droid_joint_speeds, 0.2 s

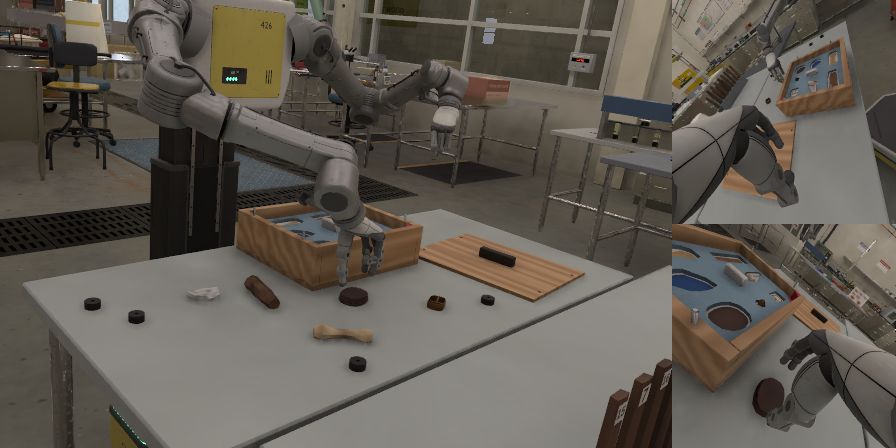R joints 64 36 -77 78 110 -50 -60, 644 -61 59, -1 3 -100, -14 99 3, 72, tips 11 7 134, 26 96 136, 7 95 136, -11 43 72. L joints -18 55 31 128 92 -88 -37, 376 484 212, 0 0 -100, -58 82 0, 23, tips 15 -24 123, 17 -78 124, 7 -47 80, -11 -43 71. Torso joints 792. Base. Camera 1464 -913 529, -69 66 -30, 66 74 10

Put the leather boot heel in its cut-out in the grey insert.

[-0.07, -0.08, 0.03, -0.15, 0.00, -0.02, -0.12, 0.30, 0.000, 0.000, 0.000, 0.000, 0.000, 0.000, 0.000, 0.000, 0.000, 0.000, 0.000, 0.000, 0.00, 0.00, 0.00, 0.00, 0.00, 0.00, 0.00, 0.78, 0.000, 0.000, 0.000, 0.000, 0.000, 0.000, 0.000, 0.000, 0.000, 0.000, 0.000, 0.000, 0.000, 0.000, 0.000, 0.00]
